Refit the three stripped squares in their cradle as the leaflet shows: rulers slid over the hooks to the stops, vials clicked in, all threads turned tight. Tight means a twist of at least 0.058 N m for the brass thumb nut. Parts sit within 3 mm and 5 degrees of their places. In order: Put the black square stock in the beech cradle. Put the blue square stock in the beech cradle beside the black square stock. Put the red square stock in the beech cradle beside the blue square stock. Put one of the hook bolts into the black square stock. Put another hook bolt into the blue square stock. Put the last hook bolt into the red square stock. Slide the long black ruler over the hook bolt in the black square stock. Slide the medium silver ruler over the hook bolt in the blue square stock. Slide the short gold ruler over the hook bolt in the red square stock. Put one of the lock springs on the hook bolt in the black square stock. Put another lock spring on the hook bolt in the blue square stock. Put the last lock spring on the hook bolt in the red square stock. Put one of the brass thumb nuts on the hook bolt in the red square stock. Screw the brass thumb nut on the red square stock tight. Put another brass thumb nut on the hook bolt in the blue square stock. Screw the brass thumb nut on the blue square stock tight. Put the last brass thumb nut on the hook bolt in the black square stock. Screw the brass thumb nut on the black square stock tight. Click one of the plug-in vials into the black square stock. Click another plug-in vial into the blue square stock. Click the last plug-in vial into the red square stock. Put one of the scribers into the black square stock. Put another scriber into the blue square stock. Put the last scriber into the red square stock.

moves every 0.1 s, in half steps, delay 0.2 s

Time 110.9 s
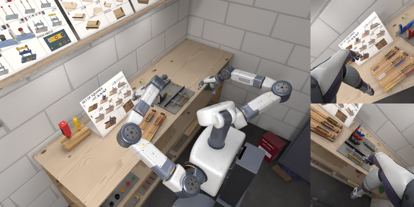C544 R590752544500600500419500559096t515488623i521606624m504606625r487607622l472604602e673697479 L483725490500600500581500441096t515512623i521394624m504394625r487393622l472396602e471691399

hold
Rm500498500
Ri498500500m500481499r500489501l500498501
Ri496500500m500456485r500458494l502476507
Ri495500500m502446462r502437467l506446496
Rm502461457r503451448l507440468
Ri498500500m502484471l504464455
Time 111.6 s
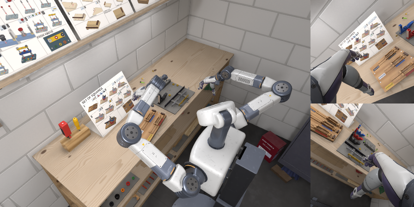C544 R590752545500600500419500559085t515488623i518605624m504570616r487574619l473587608e673697479 L483725490500600500581500441096t515512623i521394624m504394625r487393622l472396602e471691399

Rl501491466
Rm500499494l500501487
Rm500500495r500501495l501500495
Rl501500497
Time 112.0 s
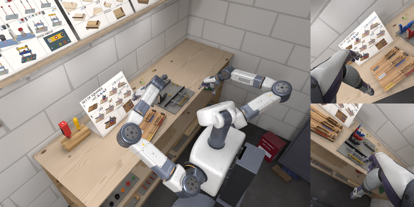C544 R590752544500600500419500559071t515488623i515605624m506543579r490539571l478538564e673697479 L483725490500600500581500441096t515512623i521394624m504394625r487393622l472396602e471691399

R498502502498502502500
R495504505495506505500e502514511
R492506511490508508500e504524519
R489508516486512510500e505534529
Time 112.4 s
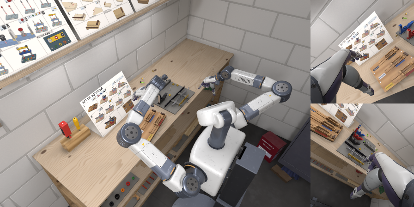C544 R590752545499600499419500559072t515488623i515606624m506544574r490540566l479539560e673697480 L483725490500600500581500441096t515512623i521394624m504394625r487393622l472396602e471691399

R486510520482516511500e501540537
R477512522477520514500e500550545
R471514525475522516500e494554552
R464518528471524515500e489558559
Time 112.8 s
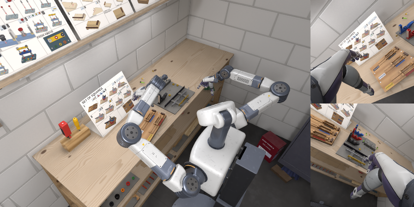C544 R588753547493599491424501565072t515488623i515606624m506544574r490540566l479539560e674702485 L483725490500600500581500441096t515512623i521394624m504394625r487393622l472396602e471691399

R456522530467524514500e481562566
R447524531463526513500e469572576
R435526530461526511500e458570580
R425526531460528507500e445566583
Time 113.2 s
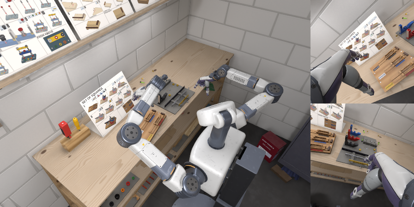C544 R579757552479594472436509576072t515488623i515606624m506544574r490540566l479539560e670717500 L483725490500600500581500441096t515512623i521394624m504394625r487393622l472396602e471691399

R416528527459528502500e433554583
R406526523460528496500e421546585
R399524519461528491500e407536582
R391518516466528487500e398528578
